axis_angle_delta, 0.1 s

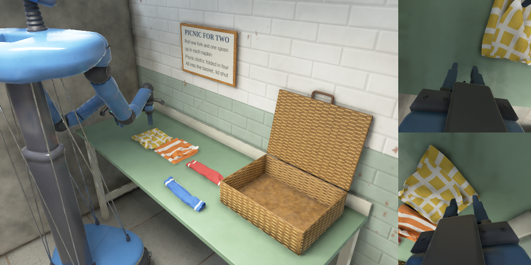R 583 -185 903, -3 0 -100, 91 42 -2, 38. L 478 -28 915, 17 -11 -98, -54 -84 1, 33. Base. Camera -1054 -1033 1772, 84 27 -47, 29 -96 -3

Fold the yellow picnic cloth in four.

right position: 0.9 -0.2 -0.1; rotation: -0.02 0.06 1.00 8.5; gripper: 4.1
left position: 0.6 -2.4 -0.4; rotation: -0.08 0.72 -0.69 2.2
base: 0.0 0.0 0.0
